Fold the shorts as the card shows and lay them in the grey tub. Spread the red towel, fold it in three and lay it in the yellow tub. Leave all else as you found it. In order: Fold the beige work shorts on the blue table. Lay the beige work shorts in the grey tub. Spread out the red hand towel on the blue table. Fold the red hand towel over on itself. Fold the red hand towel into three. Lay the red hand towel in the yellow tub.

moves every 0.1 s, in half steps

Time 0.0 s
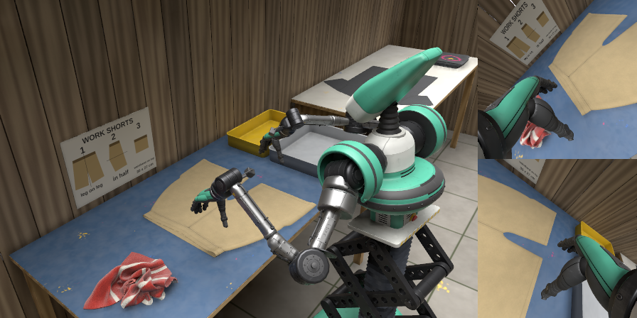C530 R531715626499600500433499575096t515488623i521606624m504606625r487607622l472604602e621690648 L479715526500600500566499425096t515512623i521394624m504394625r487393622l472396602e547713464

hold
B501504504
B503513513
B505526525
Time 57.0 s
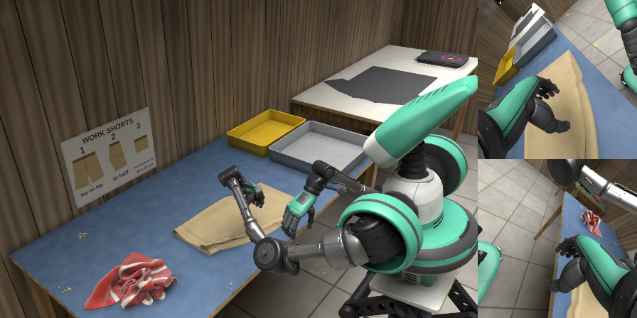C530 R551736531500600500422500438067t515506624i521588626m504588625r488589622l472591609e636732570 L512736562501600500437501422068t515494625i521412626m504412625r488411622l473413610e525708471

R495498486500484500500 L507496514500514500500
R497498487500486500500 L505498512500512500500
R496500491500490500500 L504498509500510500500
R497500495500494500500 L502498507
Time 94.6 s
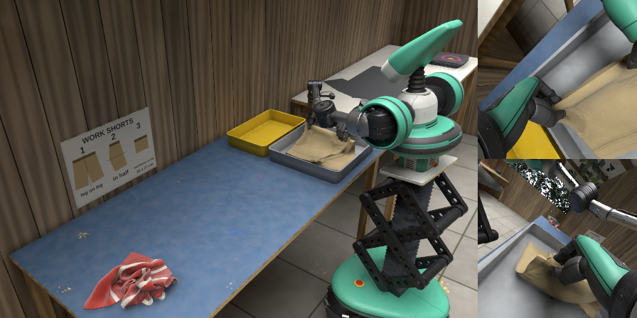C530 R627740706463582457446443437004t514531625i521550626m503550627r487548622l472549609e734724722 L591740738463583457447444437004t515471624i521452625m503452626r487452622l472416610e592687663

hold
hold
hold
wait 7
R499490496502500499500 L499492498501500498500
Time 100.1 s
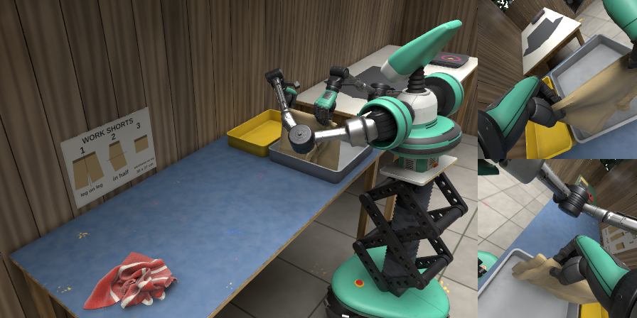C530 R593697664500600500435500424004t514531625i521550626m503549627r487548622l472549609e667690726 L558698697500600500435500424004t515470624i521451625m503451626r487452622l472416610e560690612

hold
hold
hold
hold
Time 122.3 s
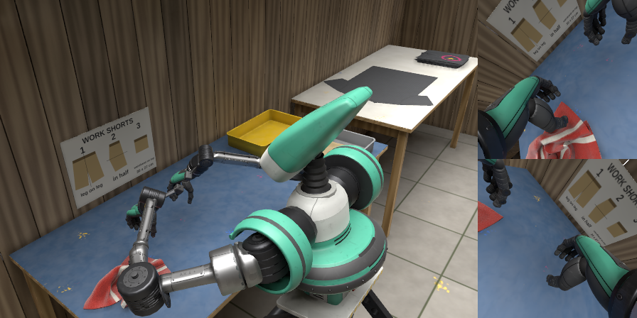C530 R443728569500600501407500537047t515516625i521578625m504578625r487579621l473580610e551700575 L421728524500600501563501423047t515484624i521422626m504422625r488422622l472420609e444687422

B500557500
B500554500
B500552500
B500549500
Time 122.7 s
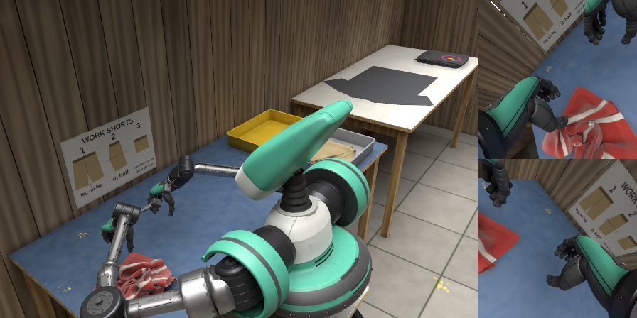C530 R429728551500600500407500537047t515516625i521578625m504578625r487579621l473580610e536700557 L406728506500600501563501423047t515484624i521422626m504422625r488422622l472420609e429687404

B500546500
B500543500
B500539499
B500535499
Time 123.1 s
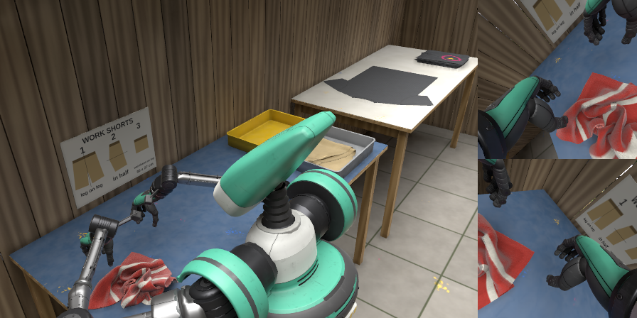C530 R417728537500600501407500537047t515516625i521578625m504578625r487579621l473580610e524700542 L395728492500600501563501422047t515484624i521422626m504422625r488422622l472420609e417687389

B500532500
B500528500
B500524500
B500519500
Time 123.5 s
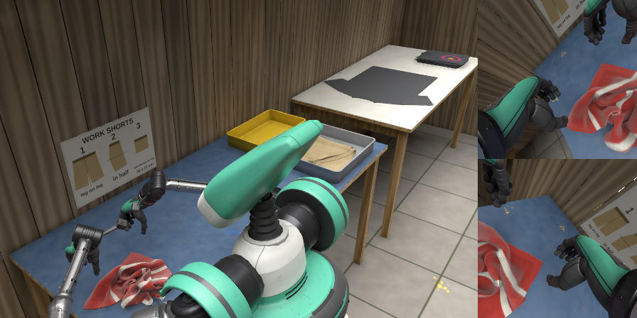C530 R410728528500600501407500537047t515516625i521578625m504578625r487579621l473580610e516700533 L388728483500600501563501422047t515484624i521422626m504422625r488422622l472420609e410687380

B500515500
B500510500
B500506500
hold
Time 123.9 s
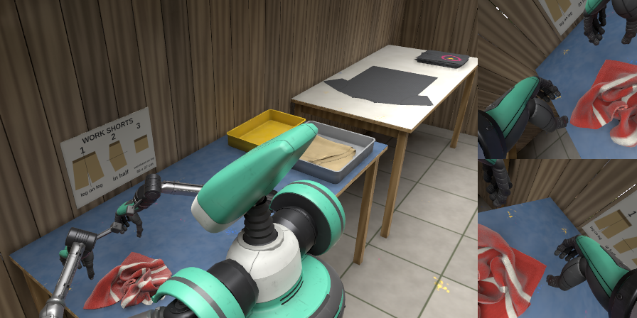C530 R408728525500600501407500537047t515516625i521578625m504578625r487579621l473580610e513700529 L385728480500600501563501422047t515484624i521422626m504422625r488422622l472420609e407687376

hold
R502506501 L502506501
R501514498 L500514500
R501522498 L499522498
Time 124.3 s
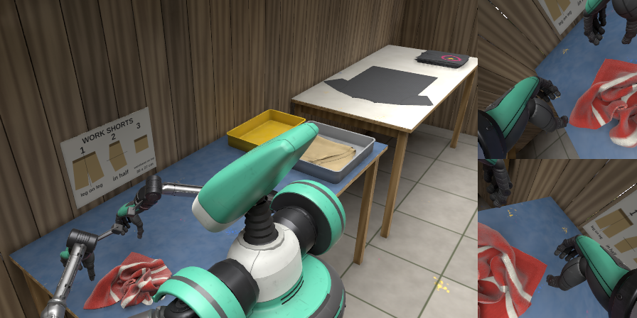C530 R408731525500600500407500537047t515516625i521578625m504578625r487579621l473580610e513700529 L386730481500600501563500422047t515484624i521422626m504422625r488422622l472420609e407688376

R501526498 L499526498
R501530498 L501530498
R502532499 L501534498
R502536499 L501536498
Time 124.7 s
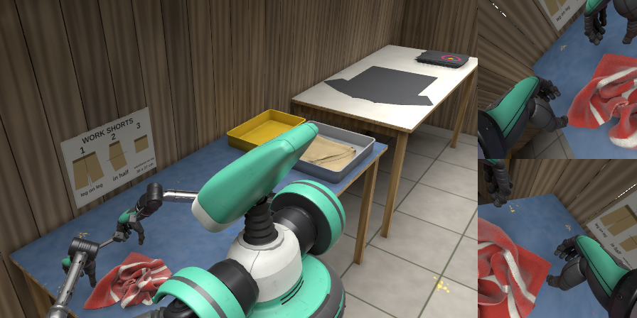C530 R408737525500600500407500537047t515516625i521578625m504578625r487579621l473580610e514703528 L385737480500600501563501422047t515484624i521422626m504422625r488422622l472420609e407690375

R501536498 L501536498500498500500
R501538496 L501538498
R501538496 L499536498
R501534498 L499536498
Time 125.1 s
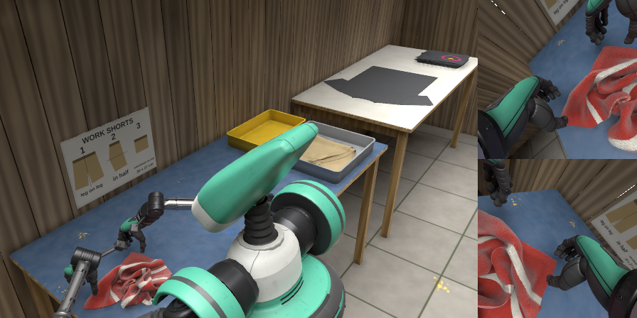C530 R408746524500600500407500537047t515516625i521578625m504578625r487579621l473580610e516706527 L385746480500600501564500423047t515484624i521422626m504422625r488422622l472420609e408693375

R501532498 L501534498
R501530498 L501532498
R501528496 L501528498498500501500
R503524497 L501522498
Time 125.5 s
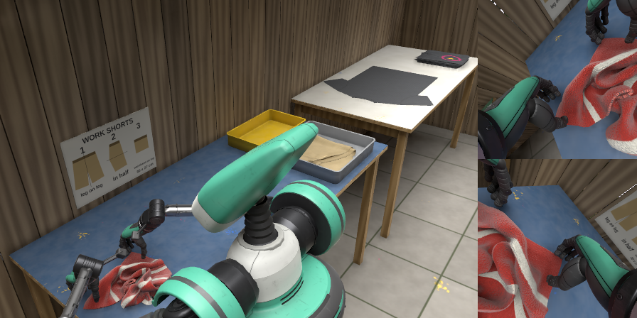C530 R408752524500600500407500537047t515516625i521578625m504578625r487579621l473580610e516709525 L385752479500600500564500423047t515484624i521422626m504422625r488422622l472420609e409696376

R502518499 L502518499500498500500
R500510500 L500510500
L500502500
hold
hold
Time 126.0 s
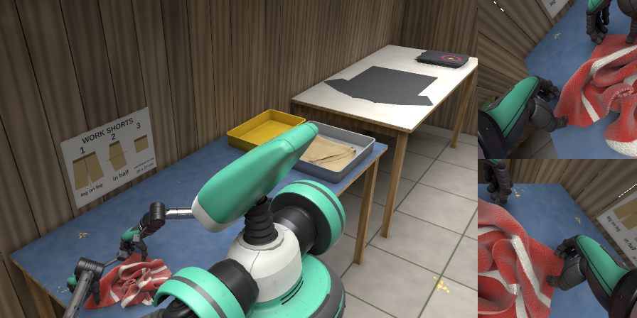C530 R408754524500600501407500537047t515516625i521578625m504578625r487579621l473580610e516710525 L385754479500600500565500424047t515484624i521422626m504422625r488422622l472420609e409697376

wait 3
L498498499
hold
L501498498
Le498492499
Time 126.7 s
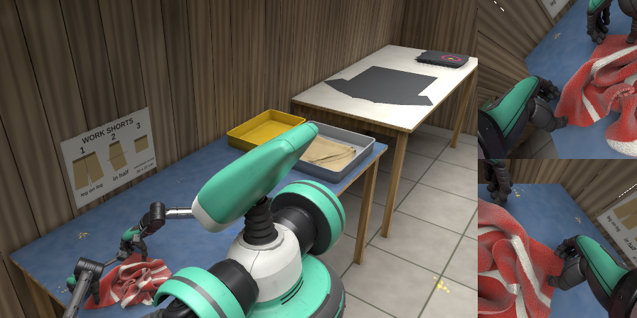C530 R408754524500600501407500537047t515516625i521578625m504578625r487579621l473580610e516710525 L385754479500600500565500424047t515484624i521422626m504422625r488422622l472420609e409697376

hold
R499500498 L500500500
R499504498 L500506500
R500506500 L500506500
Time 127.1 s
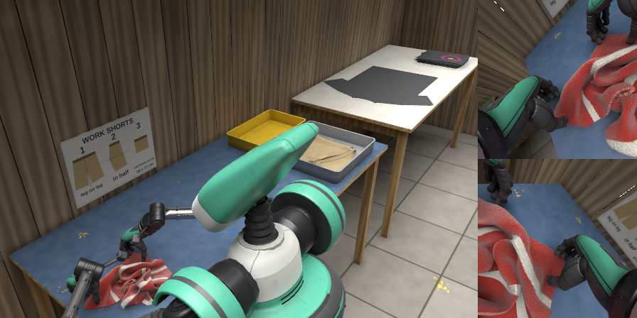C530 R408755524500600501407500537047t515516625i521578625m504578625r487579621l473580610e516710524 L385754479500600500565500424047t515484624i521422626m504422625r488422622l472420609e409696376

R502506501 L502506501
R502506501 L502506501
R500506500 L500506500
R500508500 L500506500
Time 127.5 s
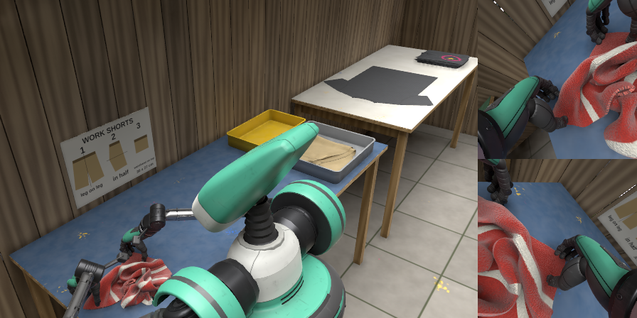C530 R408756524500600501407500537047t515516625i521578625m504578625r487579621l473580610e516710524 L385756479500600500565500424047t515484624i521422626m504422625r488422622l472420609e409696376

R500508500 L500506500
L500506500
L498506499
R500508500498500499500 L498508499
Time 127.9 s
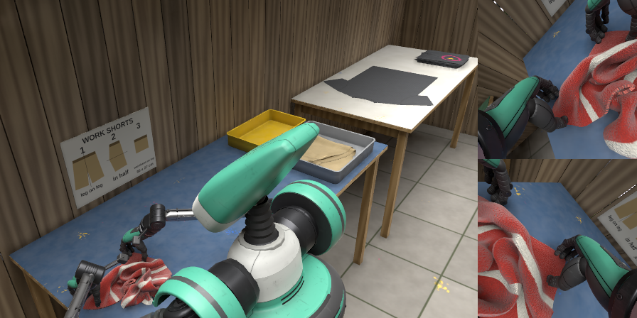C530 R408756524500600501407500537047t515516625i521578625m504578625r487579621l473580610e516710524 L385757479500600500565500424047t515484624i521422626m504422625r488422622l472420609e409697376

Ri501500500
hold
Lt499500501
Rt500501499m500500501
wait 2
Rt500503500i500497500m500497500r500497500l500499500 Lt500497500i500503500m500502501r500503500l500505500
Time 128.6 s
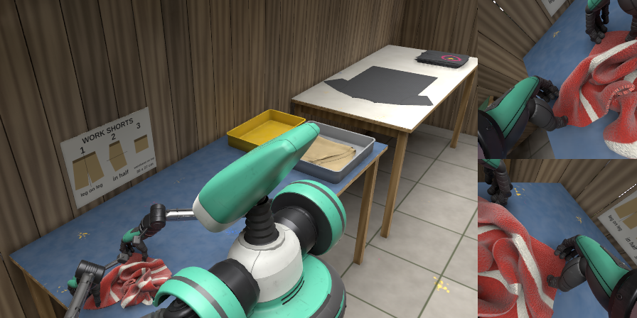C530 R408756524500600500407500537047t515516624i521578625m504578625r487579621l473580610e516711524 L385757479500600500565500424047t515484625i521422626m504422625r488422622l472420609e409697376

Rt500505500i500495500m500495500r500495500l500497500 Lt500495500i500505500m500504501r500505500l500507500
Rt500504501 Li500505500m500505500l500507500
Rt500504500i500495500m500495500r500495500l500497500 Lt500495500i500505500m500506500r500505500l500506500
R502510501t500504500i500495500m500495500r500495500l500497500 Lt500494500i500506500m500506500r500505500l500506500
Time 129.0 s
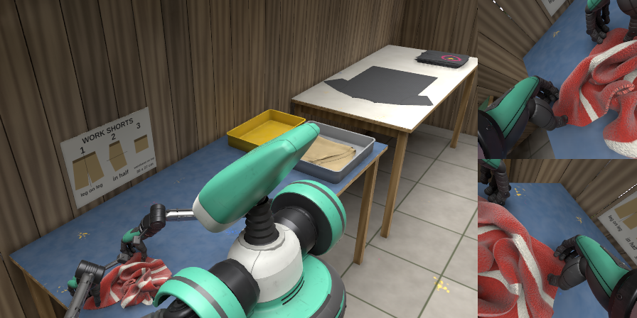C530 R408756524500600500407500537039t515519624i521573625m504573625r487573621l473577610e516711524 L385757479500600500565500424041t515483625i521428626m504427625r488427622l472428609e409697376

Rt500504500m500495500r500495500 Li500506500m500505500r500505500l501506500
Rt500504500i500495500m500495500r500495500l500497500 Lt500493500i500506500m500506500r500505500l501505500
R499508502t500504500i500495500m500496500r500495500l500496500 Lt500492499i500506500m500506500r500505500l500505500
Rt501505500i500495500m500496500r500495500 Lt500492499i500506500m500506500r500505500l500504500
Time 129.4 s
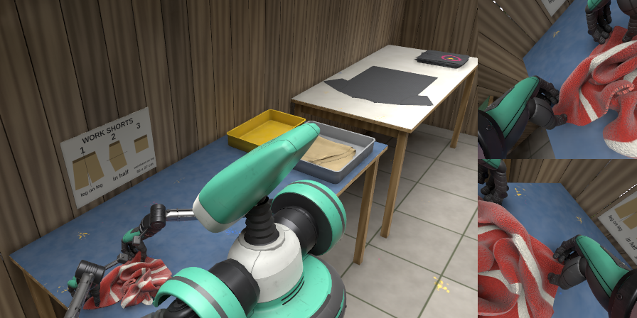C530 R408756523500600500407500537030t514521624i521567625m504567625r487566621l473572610e516711524 L386757479500600500565500424028t515479625i521436626m504435626r488434622l472435609e409697376

Ri500495500m500496500r500495500l500496500 L498506499t500491499i500506500m500506500r500505500l500504500
Rt501505500i500495500m500496500r500495500l500495500 Li500506500m500506500r500505500l500504500
Rt500505500i500495500m500496501r500495500 Lt500494500i500506500m500506500r500505500l500504500
Rt500506500i500494500m500496501r500495500l500495500 L498506501t501494500i500506500m500506500r500505500l500504500
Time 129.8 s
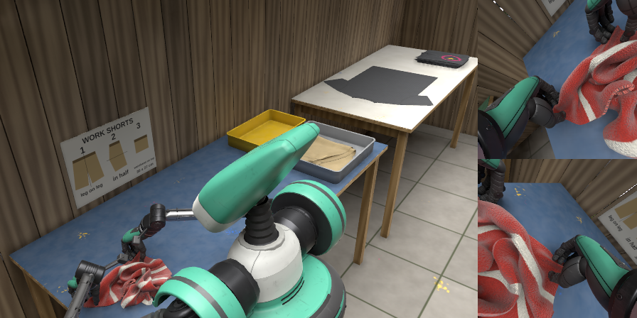C530 R408756524500600500407500537022t515525625i521562626m504562625r487560622l472567610e516711524 L385757479500600500565500424016t514473625i521443626m504442626r488440622l472440609e409697376

Rt500506500i500494500m500496501r500495500l500494500 Lt501494500i500507500m500506500r500505500l500504500
Rt500506500i500494500m500495500r500495500l500494500 L498508499t501493499i500507499m500506499r500505500l500504500
Rt500506500i500494500m500495500r500495500l500494500 Lt501492499i500508498m500506499r500505500l500504500
Rt500507500i500493500m500494500r500495500l500494500 Lt500497499m500506499r500505500l500504500
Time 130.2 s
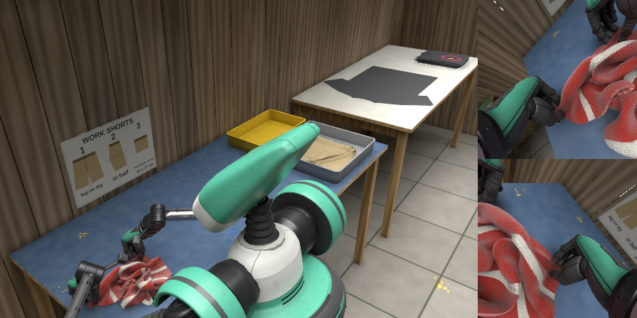C530 R408756523500600500407500537013t515529625i521557626m504557626r487555622l472561610e516711524 L385757479500600500565500424007t515470625i521449626m504447626r488445622l472445609e409697376

Rt500508499i500493499m500494500r500495500l500494500 Lm500506500r500505500l500504500
Rt500509499i500492498m500494499r500495500l500494499 Lt501489497i499504498m500503498r500506500l500505500
Rt500509499i500493498m500493499r500495500l500494499 L500506500t503473491i498512495m501506496
Rt501505499i499497499m500498499l500494500 L500506500t505460482i497519490m501509493
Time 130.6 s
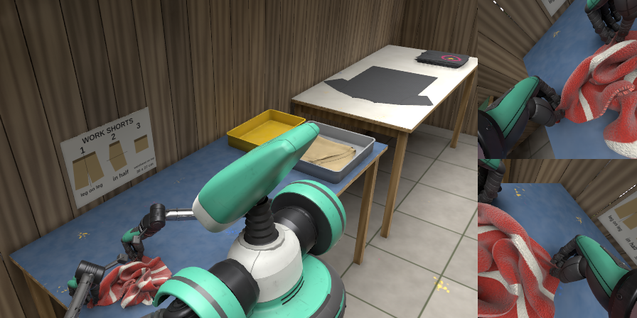C530 R408756524500600500407500537004t515533626i522552626m504552626r487548622l472552609e516711524 L385757479500600500565500424003t515467624i521450625m504449626r488452622l472450609e409697376

Rt502521493i498488496m500494497 Lt506459479i498522489m501511493
Rt504536484i497480491m501489494
Rt506545476i497475487m501487493 L500508500i497522489m501512494
Ri497476488 Lt506460479i498523488
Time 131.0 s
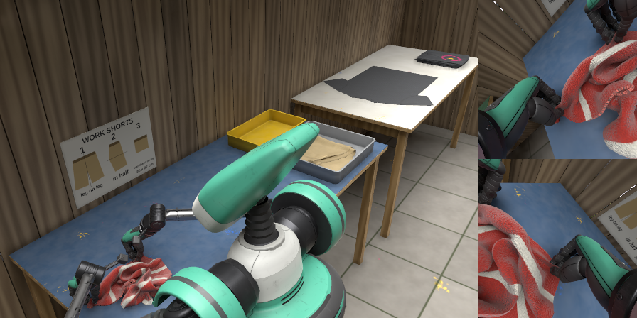C530 R408756524500600500407500537001t514535625i522551626m502552626r487547622l472549610e516711524 L385757479500600500565500424001t514466624i521450625m502450625r488453622l472451609e409697376

L498506499i498524488m503512494
hold
L498508499
Lt506459479m504513494
hold
hold
hold
Li497524487
hold
hold
hold
L500506500
R502510501
L500508500
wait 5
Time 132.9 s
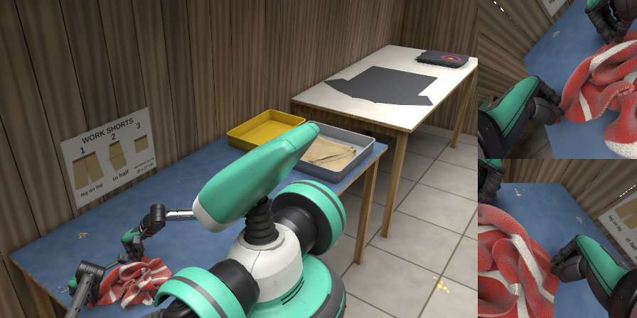C530 R408756523500600500407500537001t514535625i522551626m501552626r487547622l472549610e516711524 L385757479500600500565500424001t514466624i522450625m502450626r488453622l472451609e409697376

R502502501 L501498498500502500500
R504492501500500500500 L501488498500504500500
R506482502 L500478500500506500500
R506472500 L502468501502506501500t506458478
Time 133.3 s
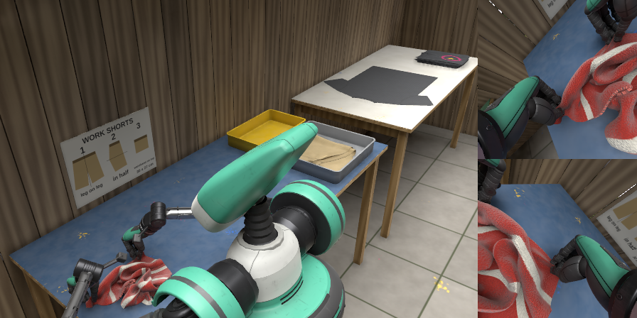C530 R409753524500600500407500537001t514535625i522551626m501552626r487547622l472549610e517710525 L385754479500600500562500422001t514466624i522450625m502450626r488453622l472451609e409696375

R508464500501502502500 L504462499
R511460499 L505460497502504501500
R513460499501504502500 L504458499501506502500
R513458499 L506456500501506502500
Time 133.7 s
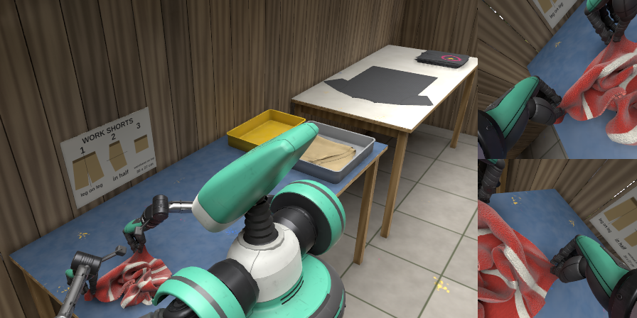C530 R411745523498600501408497539001t514535625i522551626m501552626r487547622l472549610e519709527 L386745479498600502559502419001t514466624i522450626m502450626r488453622l472451609e409693373

R513454499501504502500 L507454498502506501500
R515450500 L505450497504506501500
R515450498501502502500 L507448498503506503500
R517450498503504505500 L509448498503506503500
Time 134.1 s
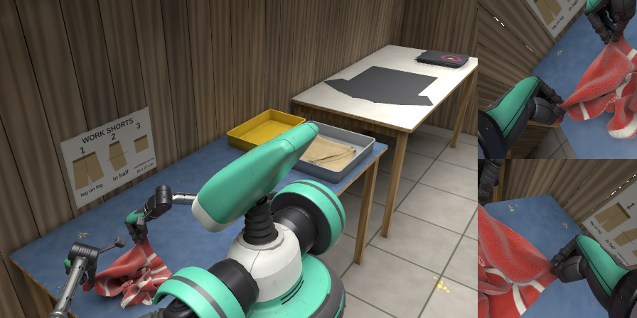C530 R414734523495600502409495541001t514535625i522551626m501552626r487547622l472549610e521706529 L388734479497600504555505417001t514466624i522450626m502450626r488453622l472451609e408690371

R519448499503504505500 L507448498505506503500
R519448497503504505500m504487493 L509446496505506503500e498478485
R521448497504504507500e514484516 L511446497507506504500e498478483
R521448497504506507500 L510446494509506504500
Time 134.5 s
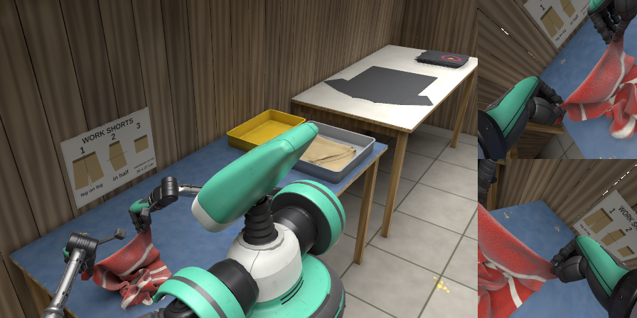C530 R418723523490599506411489544001t514535625i522551626m501552626r487547622l472549610e524704532 L390723478494599510551511415000t515465624i522450626m502450626r488453622l472451609e408686368

R522448495504506507500 L512448495509506504500
R522448495504504509500 L509448496509504504500
R523450498506504510500 L511450497507504504500
R523450498506504508500 L512450495507504504500
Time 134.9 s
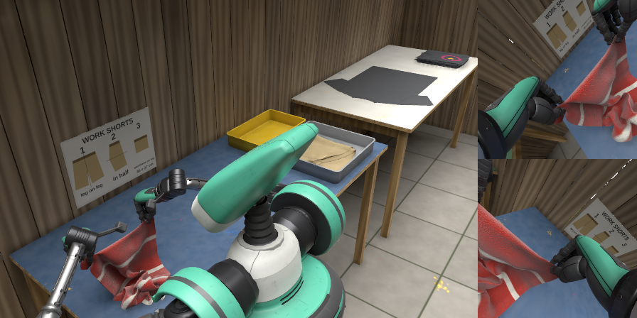C530 R423712523483598510414481546001t514535625i522551626m501552626r487547622l472549610e527702534 L392712478491598516548519414000t515465624i522450626m502450626r488453622l472451609e408683365

R521452497504504507500 L510452494509506504500
R521454497504504507500 L509454496509506504500
R521456497504506507500 L509458496507504504500
R519458497504506507500 L507458496507502504500
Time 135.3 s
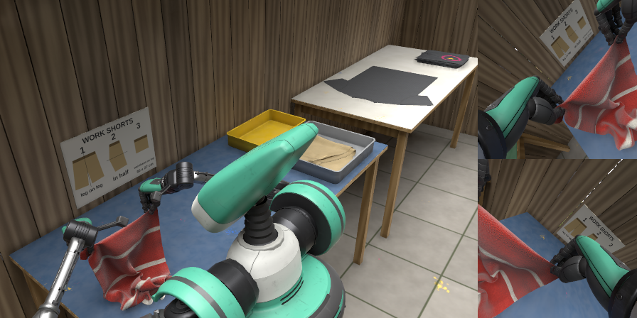C530 R427702522478597513417474549001t514536625i522551626m501552626r487547622l472549610e529699536 L394702477488597523544526414000t515465624i522449626m502450626r488453622l472451609e408681362

R519462499504504507500 L508460494507504504500m504513493
R516464500504504507500e510484509 L508464494507504504500
R516468500505504505500 L505466495508502502500
R515470500505502503500 L505470497506502502500
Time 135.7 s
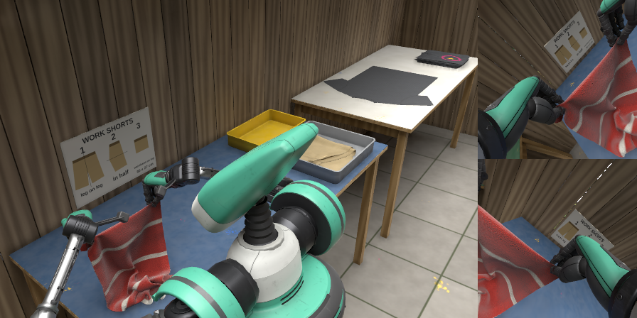C530 R430694521473595517419468550001t514536625i522551626m501552626r487547622l472549610e530697537 L395694477487595529542532415000t516464624i522448626m502450626r488453622l472451609e409679360

R512474501503502503500 L503476497503502503500
R510480501501502502500 L501480496503502503500
R508488502501502502500 L499488496
hold
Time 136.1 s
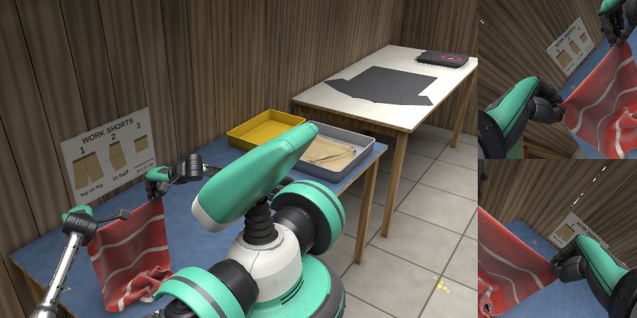C530 R432691521471594518421466551001t514536625i522551626m501552626r487547622l472549610e531695538 L396691477486594531540534415000t516464624i522448626m502450626r488453622l472451609e409679359

hold
hold
hold
hold
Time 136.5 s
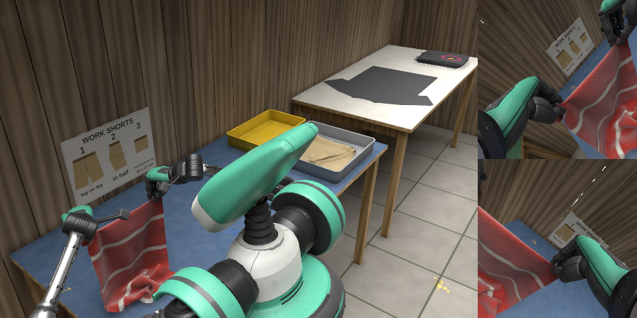C530 R432691521471594518421466551001t514536625i522551626m501552626r487547622l472549610e531695538 L396691477486594531540534415000t516463624i522448626m502450626r488453622l472451609e409679359

hold
hold
hold
hold
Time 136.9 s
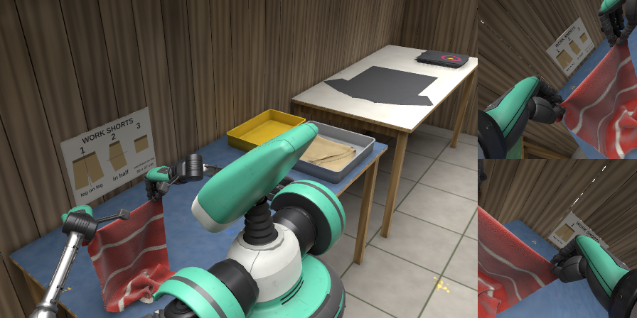C530 R432691521471594518421466551001t514536625i522551626m501552626r487547622l472549610e531695538 L396691477486594531540534415000t516463624i522448626m502450626r488453622l472451609e409679359

hold
hold
hold
hold
R503490503 L501490498
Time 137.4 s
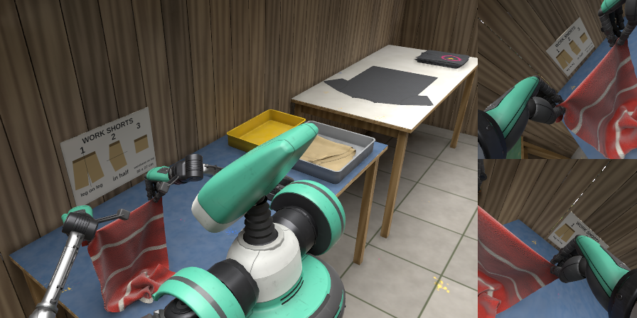C530 R432691521471594518421466551001t514536625i522551626m501552626r487547622l472549610e531695538 L396691477486594531540534415000t516463624i522448626m502450626r488453622l472451609e409679359

R505480503502500501500 L502478499502498501500e499488502
R510470503503500503500 L506468500504498501500
R512464503503502503500 L508462500503500503500
R512458503503502503500 L510458501503500503500t504461479
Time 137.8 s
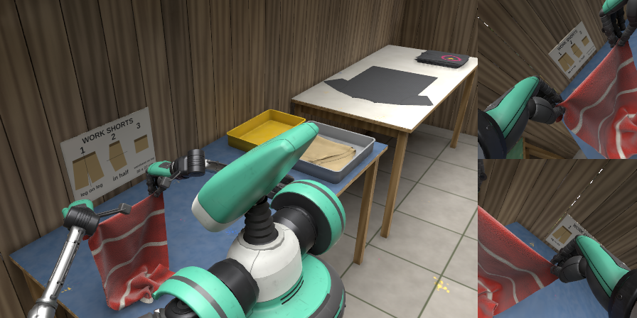C530 R433685521470593520422464551001t514536625i522551626m501552626r487547622l472549610e530693538 L398685477485593533540536416000t517463624i522448626m502450626r488453622l472451609e409676360

R510454503503500503500 L510452501504498501500
R512450501503500503500 L512448501504498501500
R514446502503500505500 L514444502505500503500
R516442502505500505500 L516442500505500503500m504513493
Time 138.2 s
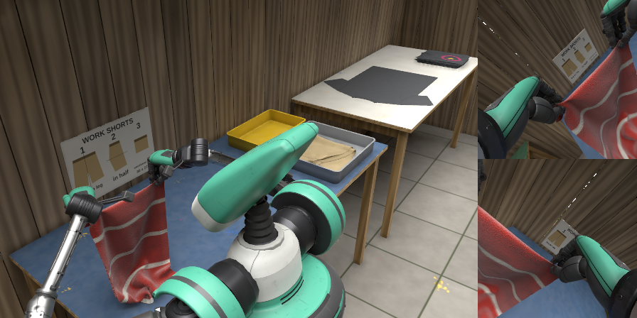C530 R436674522467592521423460550001t514536625i522551626m501552626r487547622l472549610e529689539 L401674478483592536540540417000t517463624i522448626m502450626r488453622l472451609e408674363

R515440500505500505500 L516440500506500502500
R515440500503500503500 L515438500506500502500
R515440500503500505500 L515438500505500503500e496476515
R515440500505500505500m504486493 L515438500505500503500e496474514
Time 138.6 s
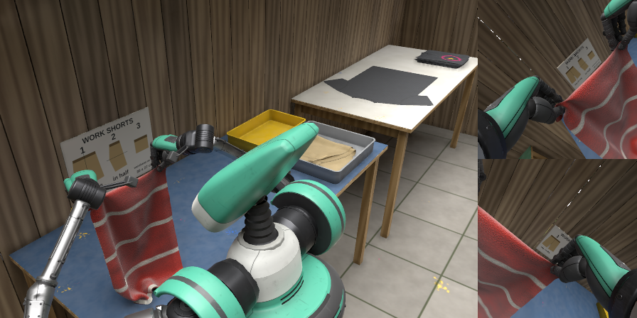C530 R439661522463590524425456549001t514536625i522551626m501552626r487547622l472549610e526684539 L404661478481590539539544419000t517463624i522448626m502450626r488453622l472451609e407670366

R515440500505500505500e493466502 L515440500506500502500
R515440500503500505500 L515442500506500502500
R515442500503500505500 L515444498505500503500
R513448499503500505500 L513448497505500503500
